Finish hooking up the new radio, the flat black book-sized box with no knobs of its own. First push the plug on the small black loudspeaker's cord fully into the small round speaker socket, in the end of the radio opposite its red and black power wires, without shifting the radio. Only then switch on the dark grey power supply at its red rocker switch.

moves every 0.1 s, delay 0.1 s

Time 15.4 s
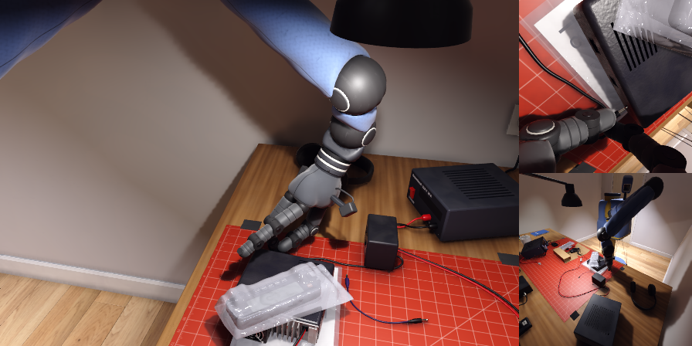C530 R510631413457589488431458441043t500500670i515622659m485508674e457491456

hold
R499499498
hold
hold
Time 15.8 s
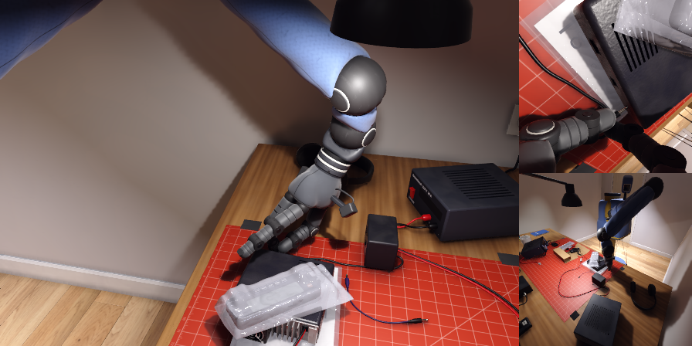C530 R510631413457589488431458441043t500500670i515622659m485508674e457491456

hold
R498498498t500512492i500486510
Rt500517488i500481513
Rt500522484i500480513
Rt500525480i500479511
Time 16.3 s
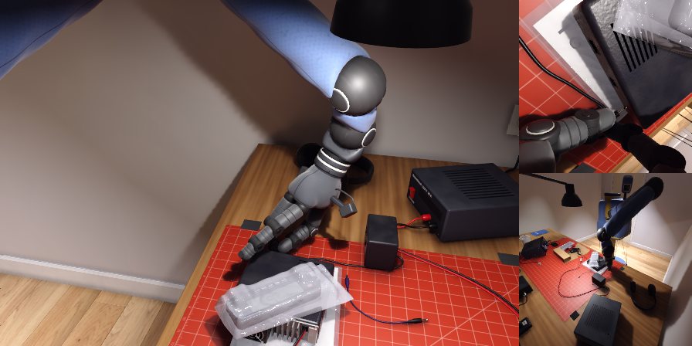C530 R510631413457589488431458441038t500499670i515612667m485507674e457491456

Rt500525479i500479510
Rt500525478i500478508
Rt500525478i500478507
Ri500478506
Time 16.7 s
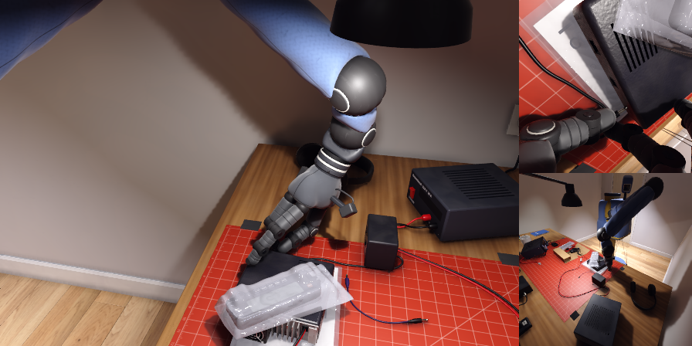C530 R510631413457589488431458441023t500500669i515584680m485507674e457491456

Rt500524481i500478505
Rt500523482i500477505
hold
hold
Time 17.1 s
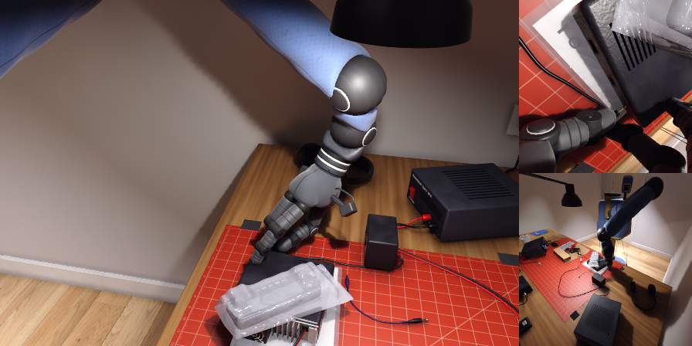C530 R510631413456589487431458441021t500500669i515579682m485507674e457491456

R498500499498498496500
R498500500495497493500
R497500501495496492500
R498500500496497493500
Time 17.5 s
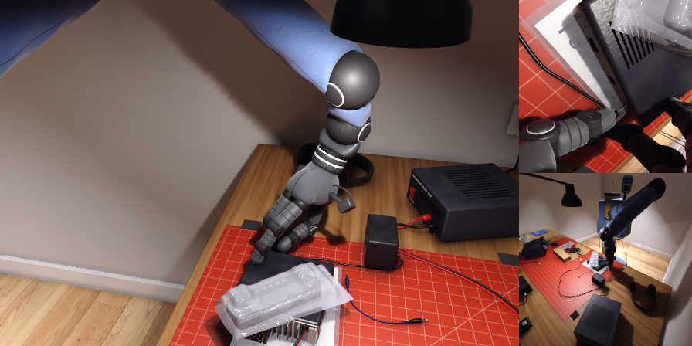C530 R510630413460590482431457442020t500500669i515578682m485507674e453493461

R499501498500499498500
R500501497504502504500
R502501496508504509500
R502501496510505510500
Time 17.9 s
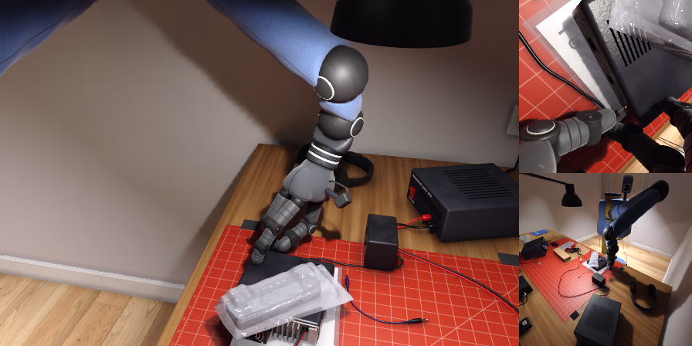C530 R510630413459589481431456443019t500500669i515576683m485507674e456493459

R501501497509505509500
R500501497507504507500
R499501499502501501500
R498500500497498495500
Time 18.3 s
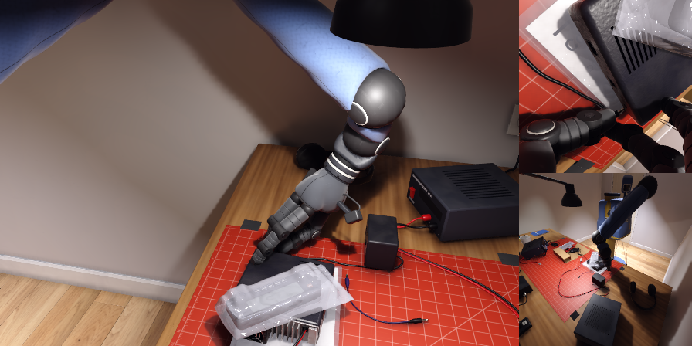C530 R511631412447584492433453443019t500500669i515575683m485507674e466491447

R496499501494495490500
R496499501492494488500
R497500500492495489500
R497500500494496491500
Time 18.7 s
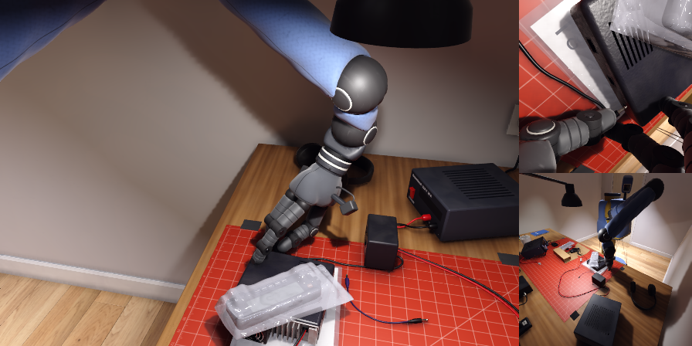C530 R510630413459589479431455444018t500500669i515574683m485507674e451495464

R499500498499498497500
R500500497504501503500
R501501496507504508500
R501501497509506510500
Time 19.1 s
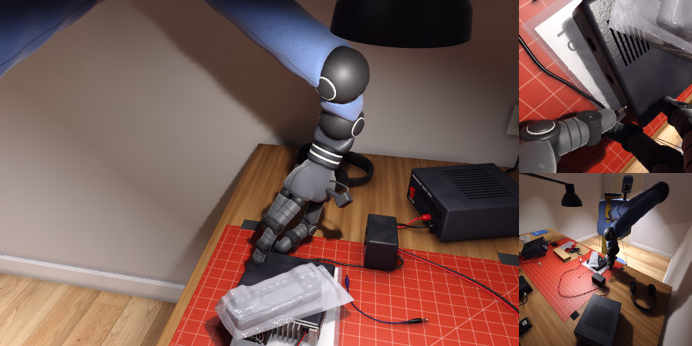C530 R510630412459588478431454444018t500500669i515573683m485507674e455494460

R501501497509506510500
R500501497507504507500
R499500499502501501500
R497499501497498495500
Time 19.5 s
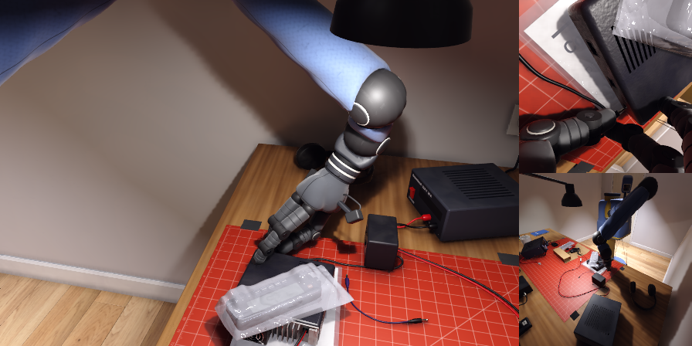C530 R511631412447584489434450444017t500500669i515573684m485507674e465492448

R496499501494495490500
R496499501492494488500e462514544
R496500501492494489500
R497500501494495492500
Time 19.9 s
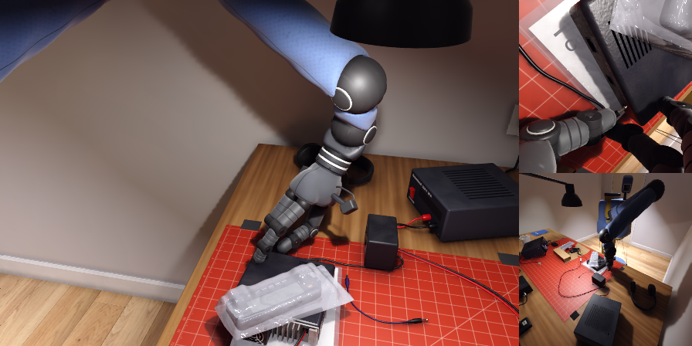C530 R510630413458588477431453445017t500500669i515571684m485507674e450496465

R498500499497497495500
R499500498499499497500
hold
hold
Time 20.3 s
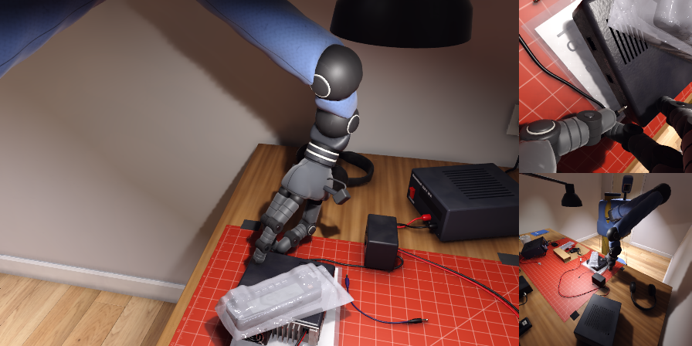C530 R510630413464589471431454445017t500500669i515571684m485507674e446498469

hold
R499500500
R499500501
R500500502
R500500503
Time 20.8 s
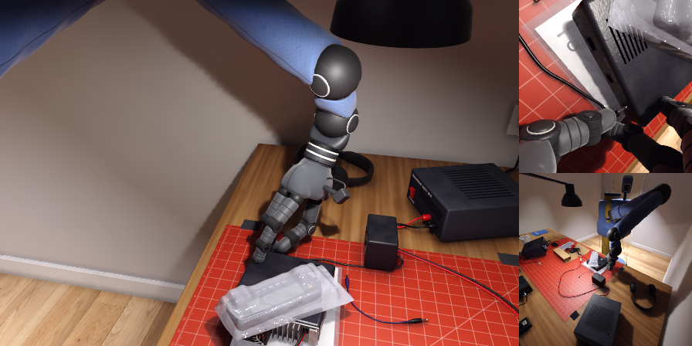C530 R510630413464588470431453445016t500500669i515571684m485508674e445498469

hold
hold
hold
Rt500509496i500504500
Rt500512495i500514497
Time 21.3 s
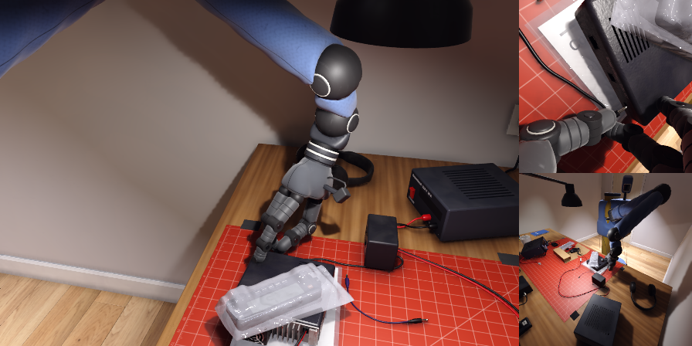C530 R510630413464588470431453445017t500500669i515571684m485507674e445498470

Rt500515494i500519494
Rt500510495i500522492
Rt500507494i500520491
Ri500517492
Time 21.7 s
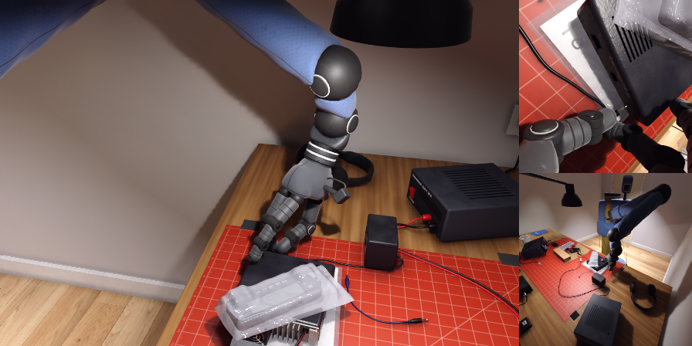C530 R510631414465589471430454445027t500501671i515593678m485507675e445498470

Rt500506495i500514493
hold
Rt500508495i500504497
Ri500502498
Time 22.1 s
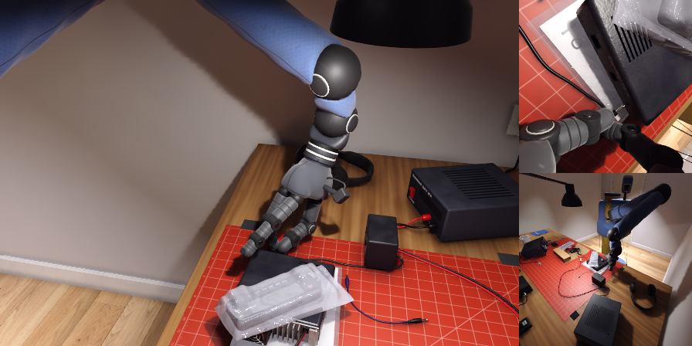C530 R510631414465589471430454445037t500498671i515609669m485505675e445498470

Ri500501499
Ri500500499
hold
Rm500491494
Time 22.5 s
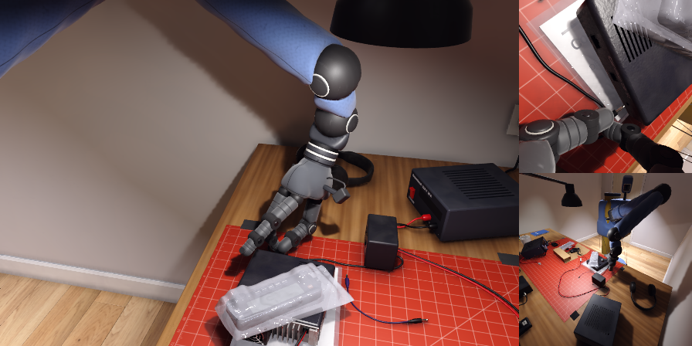C530 R510631414465589471430454445037t500498671i515609669m485505675e445498470

Rm500490493
Ri500501500
Rm500488492
Rm500487492
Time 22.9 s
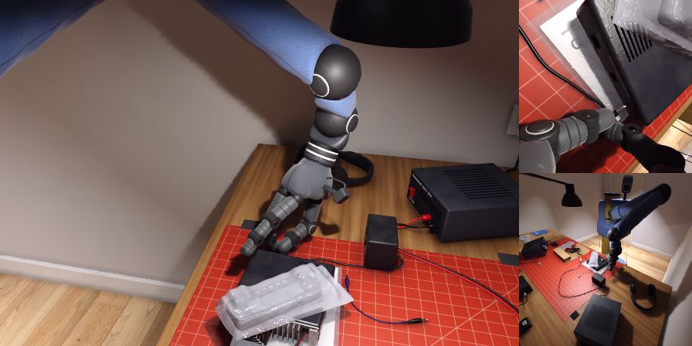C530 R510631414465589471430454445037t500499670i515610668m485507674e445498470

Rm500487492
Rm500486492
hold
hold
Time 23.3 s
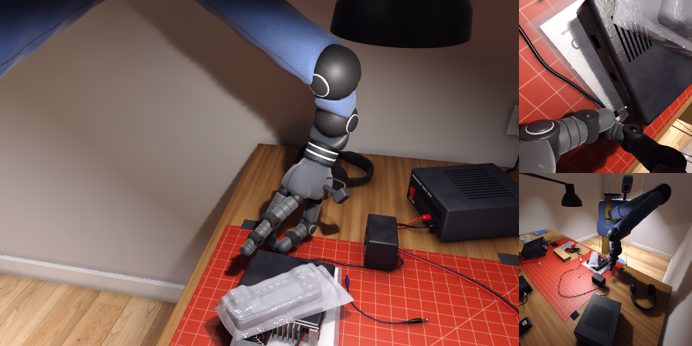C530 R510631414465589471430454445037t500499670i515610668m485507673e445498470

hold
Rt500509494
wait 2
Rm500484490
Rm500482489
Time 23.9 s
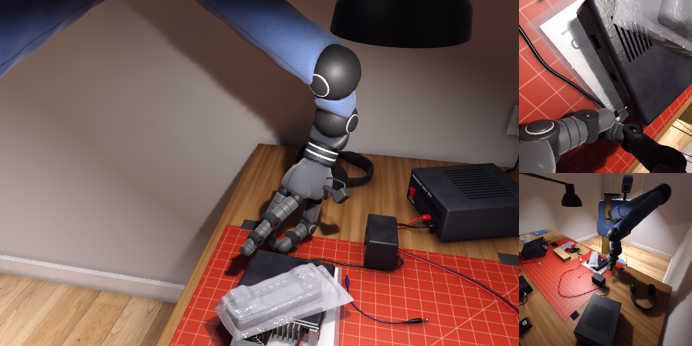C530 R510631414465589471430454445037t500499670i515610668m485507673e445498470

Rm500482490
hold
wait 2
R499500499
R498502499
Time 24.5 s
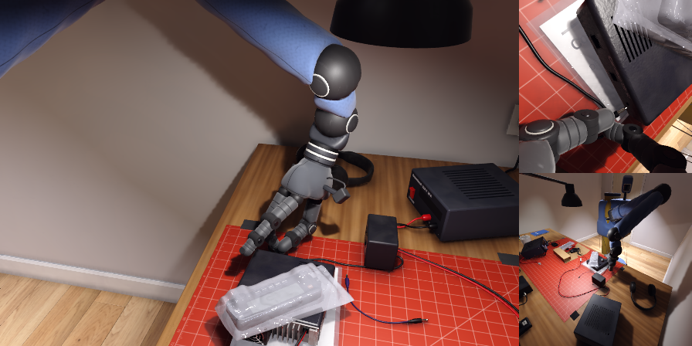C530 R510631414465589471430454445037t500499670i515610668m485507673e445498470

R498502498
R498501497
R498499497
R498499497
